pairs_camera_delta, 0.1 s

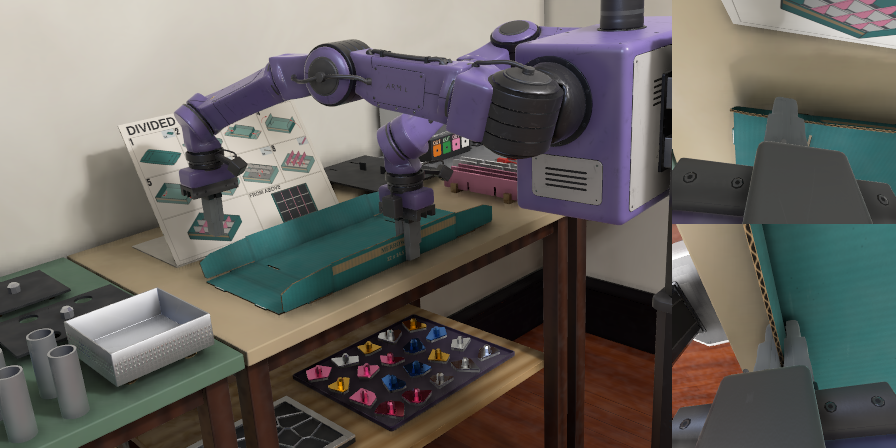R 134 50 1430, 9 94 32, -66 -19 73, 6. L -226 8 1468, 8 94 33, 78 -27 56, 0. Base. Camera 1335, -9 -94 -32

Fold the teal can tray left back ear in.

R: position x=+0 y=+6 z=+3 rotation rx=+0.0 ry=+0.1 rz=-0.1 grip=-3 | L: position x=-12 y=+3 z=+0 rotation rx=-0.1 ry=-3.0 rz=-0.5 grip=+1
